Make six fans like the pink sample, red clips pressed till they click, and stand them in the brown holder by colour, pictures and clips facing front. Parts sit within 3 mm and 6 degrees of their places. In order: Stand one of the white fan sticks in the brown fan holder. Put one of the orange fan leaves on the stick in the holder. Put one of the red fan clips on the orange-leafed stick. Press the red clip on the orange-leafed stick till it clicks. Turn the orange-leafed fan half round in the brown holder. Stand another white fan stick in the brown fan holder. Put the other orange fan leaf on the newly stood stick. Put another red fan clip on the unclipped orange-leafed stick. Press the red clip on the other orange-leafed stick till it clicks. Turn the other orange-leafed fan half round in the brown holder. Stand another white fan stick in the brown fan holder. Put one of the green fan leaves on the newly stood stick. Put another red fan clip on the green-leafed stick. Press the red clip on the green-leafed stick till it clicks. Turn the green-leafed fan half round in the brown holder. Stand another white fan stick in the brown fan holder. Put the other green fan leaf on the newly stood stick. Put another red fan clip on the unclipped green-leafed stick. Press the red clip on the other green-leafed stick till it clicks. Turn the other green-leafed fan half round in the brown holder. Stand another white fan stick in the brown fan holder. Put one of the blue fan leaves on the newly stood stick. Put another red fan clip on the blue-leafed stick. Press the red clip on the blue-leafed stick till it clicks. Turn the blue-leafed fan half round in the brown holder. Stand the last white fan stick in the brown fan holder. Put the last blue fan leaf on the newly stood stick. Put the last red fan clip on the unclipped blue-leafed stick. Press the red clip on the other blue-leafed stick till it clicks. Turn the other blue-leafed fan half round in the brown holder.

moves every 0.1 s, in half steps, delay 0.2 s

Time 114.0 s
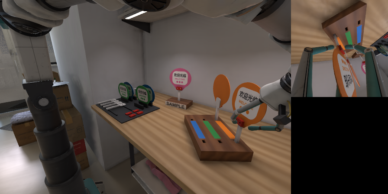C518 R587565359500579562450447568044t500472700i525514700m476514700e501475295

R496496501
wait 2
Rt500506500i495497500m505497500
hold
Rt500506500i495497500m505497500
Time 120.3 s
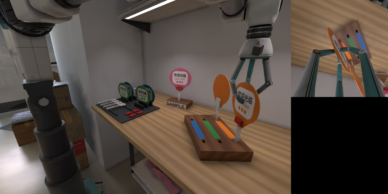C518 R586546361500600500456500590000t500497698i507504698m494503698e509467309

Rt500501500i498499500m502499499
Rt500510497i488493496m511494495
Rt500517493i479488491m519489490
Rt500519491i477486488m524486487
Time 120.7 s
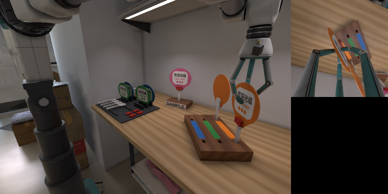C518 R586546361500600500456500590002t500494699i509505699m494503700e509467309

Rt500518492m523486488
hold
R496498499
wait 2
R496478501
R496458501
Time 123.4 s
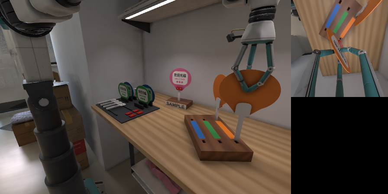C518 R585535360500600500600500492000t500497698i506504698m496503699e508465308

R496496501499610498500
R494496502499594498500
R494496502499572498500
R496496501500550500500
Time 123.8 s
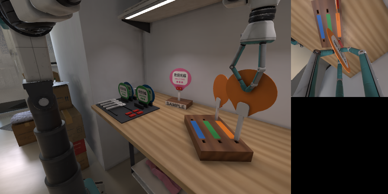C518 R585535361500600500573500432000t500497698i506504698m496503699e508465308

R496496501500528500500
R496496501500514500500
hold
R496496499
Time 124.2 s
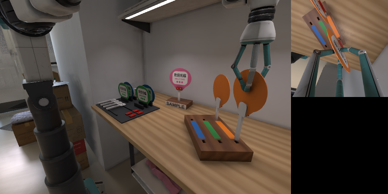C518 R585535361500600499547500412000t500497698i506504698m496503699e509465308

hold
hold
hold
hold
hold
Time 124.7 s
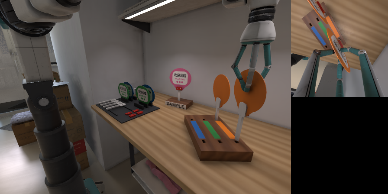C518 R585535361500600499545499411000t500497698i506504698m496503699e508465308

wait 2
R495504504500496500500
R496512508497492499500
R496520508e503500509
R497524505
R497532503
R496540501
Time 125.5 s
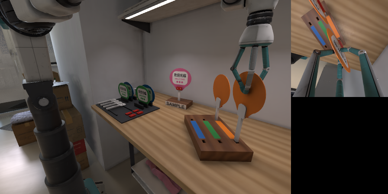C518 R585537361500600498547498412000t500497698i506504698m496503699e509465309

R496542501
R496536501
R496524499
R496510499
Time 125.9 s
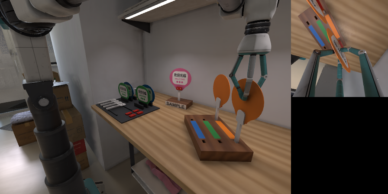C518 R585544361500600498548498412000t500497698i506504698m496503699e509466309

hold
hold
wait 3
R496496501500502500500t500509497i489493496m512493495
R496496501500504500500t500500499i500500501m500500501
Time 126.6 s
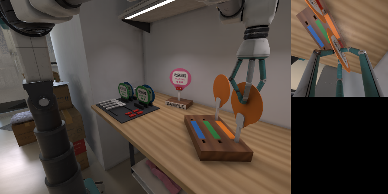C518 R585546361500600498548498412000t500497698i506504698m496503699e509467309

R498496501500506500500t500499500i501500500m499500500
Rt500499500i501501500m499501500
Rt500498500i501501499m499501499
Ri501501499m498501499
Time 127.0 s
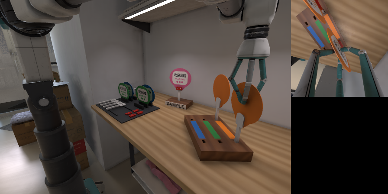C518 R585546361500600498546498411002t500495698i508505699m494504700e509467309

Rt500489501i507504500m493503500
Rt500490501
Ri505502501
Ri500499500m498501500
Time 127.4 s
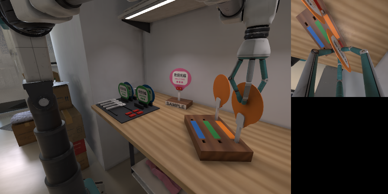C518 R585546361500600498545498411013t500488699i512508699m490506699e509467309

hold
Ri499499500
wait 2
R496476499t500496500i503502500m497502500
R496452501
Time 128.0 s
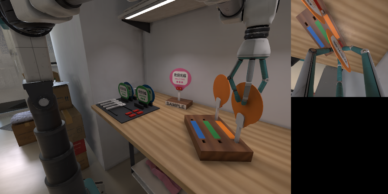C518 R585546361500600498545498411020t500484699i514508699m486508699e509467309

R496420501
R494398502t500498500i502501500m497501500
R492390503t500497500i503502500m497502500
R489398506500496500500e501468508
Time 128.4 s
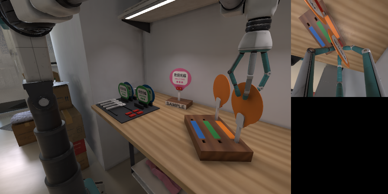C518 R585539361500600498545498411027t500480699i517510699m483510699e509466309

R473424513500482500500e497478499
R453454522502466499500
R429492534503446501500
R411520544503432501500
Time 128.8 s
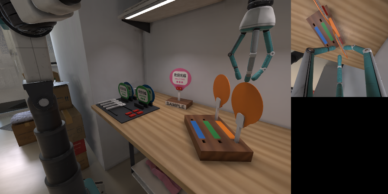C518 R584525363501600499549499413033t500477699i520512699m481512700e509462309

R399540552503422501500
R396550560503416501500
R396550562505412503500
R400548567505412503500
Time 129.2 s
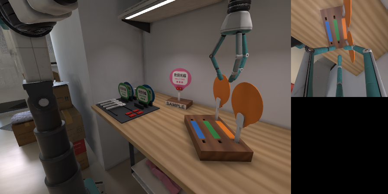C518 R571527370501600500577499436033t500477699i520512699m480512700e506463304

R403542570505412503500e500508500
R407536575505412503500e505502509
R410530578505412503500e509500516
R412526578505412503500e515502525
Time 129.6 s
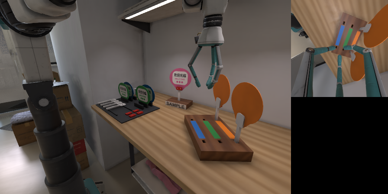C518 R556535380500600502598501479033t500477699i520512699m480512700e505466302

R415524579504412501500e516504530
R415524581504412501500e518500534
R415524581504412501500
R413526582504412501500
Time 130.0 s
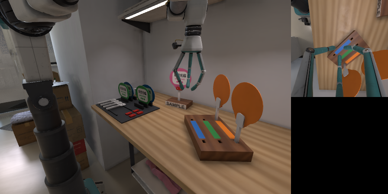C518 R542540393497600504596502527033t500477699i520512699m480512700e507466305

R413528580505412503500
R412530578505414503500
R410532576505414503500
R410534576504412501500
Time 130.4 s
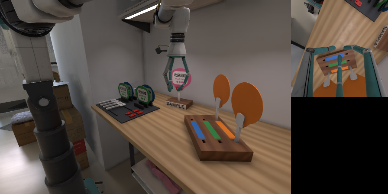C518 R529545405495600504573501568033t500477699i520512699m480512700e511466313

R410534576504412501500e523508568
R410534576504412501500
R410534576504412501500
R410534576504412501500
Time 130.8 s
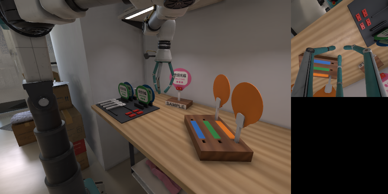C518 R515550417493600503533500594033t500477699i520512699m480512700e514468323

R410532578504412501500
R410532578504412501500e512516593
R410532578504414501500e508516599
R412532578504414501500e504516600
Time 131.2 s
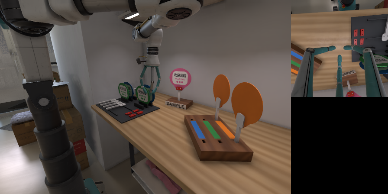C518 R502556429491600501486498599033t500477699i520512699m480512700e518469337

R413530580504414501500e499516604
R413530580504412501500e494520608
R411530580504412501500e489518607
R410532578504412501500e482520611
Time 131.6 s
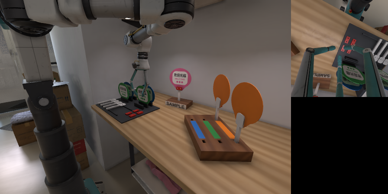C518 R488561442491600499442496581033t500477699i520512699m480512700e519472354

R410532576504412501500
R410532576504412501500
R411532576504414501500
R413530575504416501500
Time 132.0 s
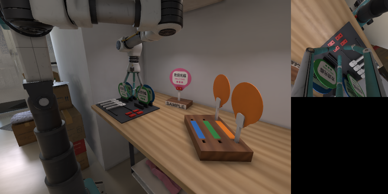C518 R475566454491600496411494545033t500477699i520512699m480512700e516474372

R421528566504424501500
R432522556504436501500
R449516542504452501500
R463510529503466501500
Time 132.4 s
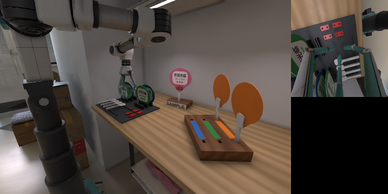C518 R462571465493600494400493502033t500477699i520512699m480512700e510478389

R478506518503480501500
Re495496510
hold
hold
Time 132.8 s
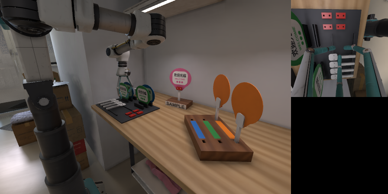C518 R457573470493600494402493483033t500477699i520512699m480512700e507480397

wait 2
R497498499
B500501500
B498510500
B494524499
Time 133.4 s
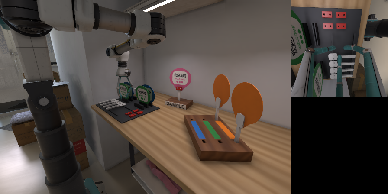C518 R456573470493600495402492482033t500477699i520512699m480512700e506479397

B490538499
B489542499
B491536499
B495519499
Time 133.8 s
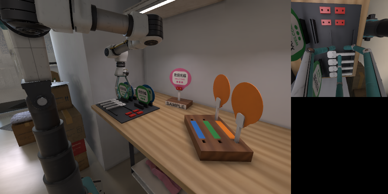C518 R451573473493600495402492483033t500477699i520512699m481512700e499479403

R508498493500500500500
hold
hold
hold
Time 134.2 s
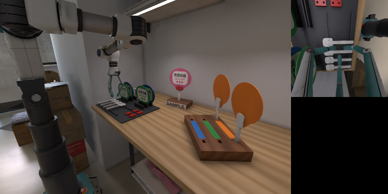C518 R439574483494600494402493483033t500477699i520512699m480512700e491479408

hold
hold
hold
hold
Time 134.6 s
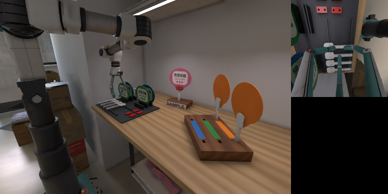C518 R443573479493600495402492483033t500477699i520512699m480512700e492479406

hold
hold
R499512498 B500500500
R499524498
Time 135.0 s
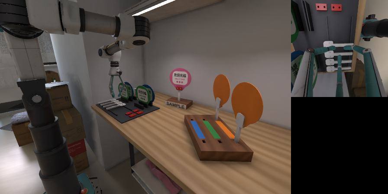C518 R441573481494600494402493483033t500477699i520512699m480512700e491479408

R499532496500498500500
R499530498
R499534498
R497540499
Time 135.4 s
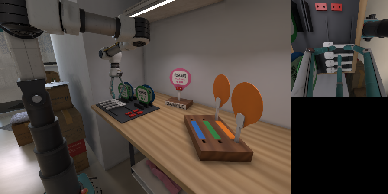C518 R442576480493600494402493483033t500477699i520512699m480512700e491481407

R496542499
R496538499
R498524501
hold
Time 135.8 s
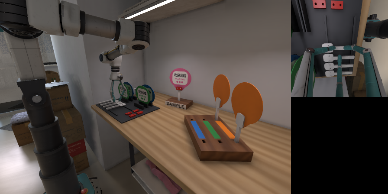C518 R442582480493600494402492482033t500477699i520512699m480512700e490485407

hold
hold
hold
hold
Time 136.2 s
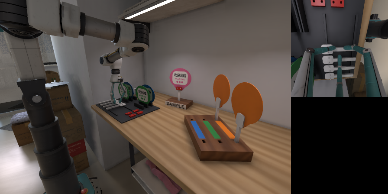C518 R442586480493600494402493482033t500477699i520512699m480512700e490487407

hold
hold
hold
R498500501
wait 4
R498512501
R496524501
R496532501
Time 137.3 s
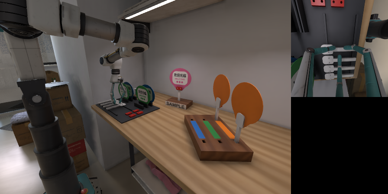C518 R442586480493600494402493482033t500477699i520512699m480512700e490487407

R496532501
R496528501
R497524499
R498516501
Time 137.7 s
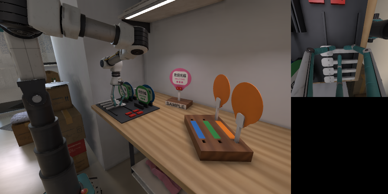C518 R442591480493600494402493482033t500477699i520512699m480512700e489489408

hold
R498502501
hold
Rt500502500i498498500m502498500
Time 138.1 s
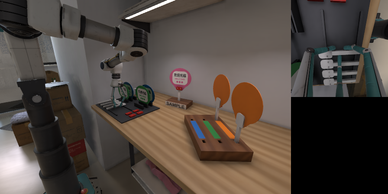C518 R442594480493600494402493482033t500477699i520512699m480512700e489491408

Rt500505500i496497500m504497500
Rm504497500
Rt500501500
Rt500505499i492496498m508496498
Rt500510497i487493496m513493496
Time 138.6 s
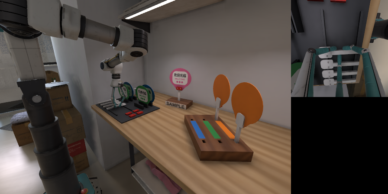C518 R442594480493600495402493482024t500482699i516509699m484509700e489491408

R497494499
R497480499i491498498m512493496
R498462501t500502500i497504500m509493497e508474497
R498452501t500499500i500507501m506493497
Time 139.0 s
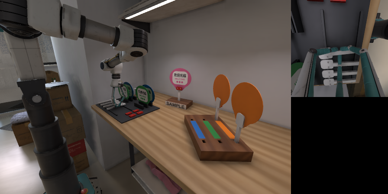C518 R442593480493600494402493482014t500488698i510502697m485510700e489491408

R496452501t500498501i500507501m505494498
R496468499t500498501i501506501m504495498
Ri501504501m505497499
Ri501501500m505499499
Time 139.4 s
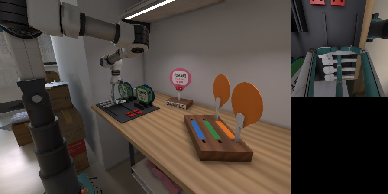C518 R442587480494600495402493482017t500486698i511506698m484508700e490488408

Rm504499499
Rt500499500i500501500
Rm503498499
R498488501i500502500
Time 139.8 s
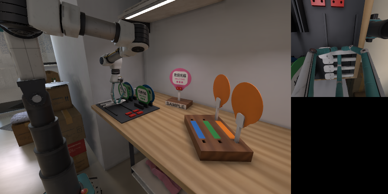C518 R442586480493600495402493482020t500485699i514506699m484509700e490486408

R501470497499502498500
R517454488502504493500
R539448472505506484500
R571452453510510473500m502499499
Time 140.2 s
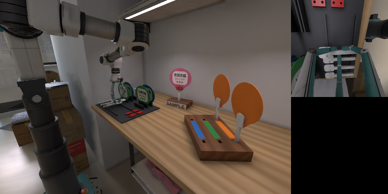C518 R442584480494600495402493482021t500484699i514507699m484509700e490486408

R599462436513514462500
R620470422515518455500e541462413
R628474417516520453500t500501500i498500500m503497499e537470408
R630476417515520451500t500502499i496500499m505496498e532476407
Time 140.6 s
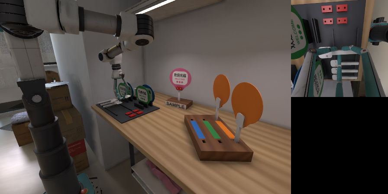C518 R455577473508600500401508488021t500484699i514507699m484509700e495480400

R630478417515520451500i496499499e528484406
R632478416516520448500i498500500e522492408
R632478416516520448500i498499500m506498499e518496410
R632478416516520448500t500504500i496498499m509497498
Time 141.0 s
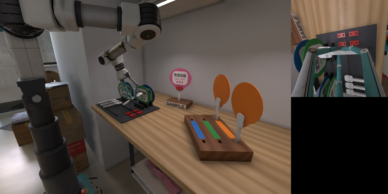C518 R478573460534594506406534500019t500485699i513507698m484508700e500476386

R633480418516520448500t500504499i495498498
R633482418517520450500t500502500i496500499m506496498e505532401
R633484418516520448500i497501499m504495498e501544401
R635486417516520448500t500499500i498502500m503495498e495556396
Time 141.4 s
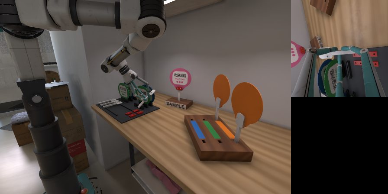C518 R501569447559580509419557514018t500486699i513505698m485509700e503476372

R635486417516520448500i499503500m503496499e489558403
R637486417516520448500i500503501m503497499e483560404
R637486417516520448500i501501500m504499499e482550413
R637486418516518448500e479548425
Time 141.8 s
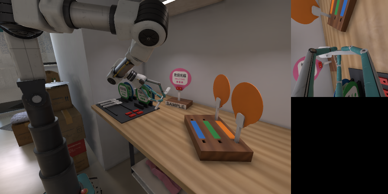C518 R524566435579561508439574528019t500484699i512506698m483508700e503483356

R637486418516518448500i500501500e479544437
R636486421516518448500m503498499e483536455
R632488422515518451500t500501500i497500500m504497499e487528473
R620494431515516455500e492522488
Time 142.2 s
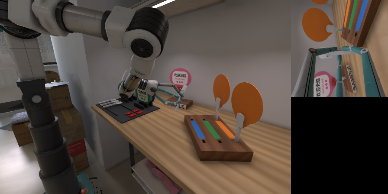C518 R547563421593537503465585540020t500485699i514507699m484509700e500491344

R602504441513514462500e494524502
R576514456510510472500i499501500
R547522472506506481500i499502500m503497499
R525520485503504489500t500499500
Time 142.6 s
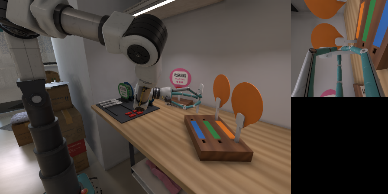C518 R567561410599514496489586549019t500485699i513506699m484509700e498495341

R509514495i499502500m503498499
hold
Ri500501500m503499499
hold
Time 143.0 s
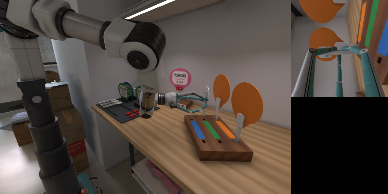C518 R572564407600508494496586551020t500484699i513507699m484508700e497499343

hold
Ri500501500
hold
Rt500501500i499500500m503498499
hold
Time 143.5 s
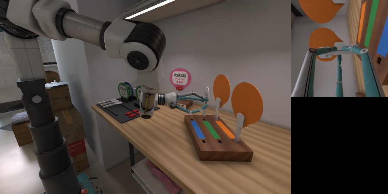C518 R572564407600508494496586551021t500484699i514507699m484509700e497499344

Rm504498499
Rm503498499
Ri499501500
hold
